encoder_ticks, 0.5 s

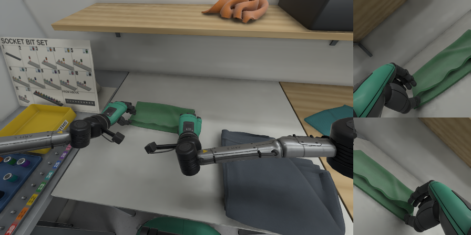R joints 77 22 -107 114 -3 -89 105, 472 35 833, 47 2 -88, 88 4 47, 24, tips 15 27 124, 21 66 125, 4 66 126, -12 67 121, -28 69 109. L joints 74 82 -103 123 -21 -32 103, 499 265 833, 46 -10 -88, -87 17 -47, 23, tips 15 -28 125, 21 -65 125, 4 -66 125, -12 -66 122, -27 -68 109. Torso joints 238. Base. Head 8 42. Camera 139 12 1285, 64 10 -76, 14 -99 -2
2925,2299,827,3342,2018,1036,3241,24,15,27,124,21,66,125,4,66,126,-12,67,121,-28,69,109,2896,2979,871,3443,1809,1682,3224,23,15,-28,125,21,-65,125,4,-66,125,-12,-66,122,-27,-68,109,238,0,0,2048,2140,2526

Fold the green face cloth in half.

2955,2342,903,3427,2164,1032,3162,33,15,23,124,21,71,125,4,71,126,-12,71,121,-28,73,109,2968,3049,898,3526,2168,1672,2916,33,15,-22,125,21,-71,125,4,-70,125,-12,-72,122,-27,-74,109,238,0,0,2048,2138,2526
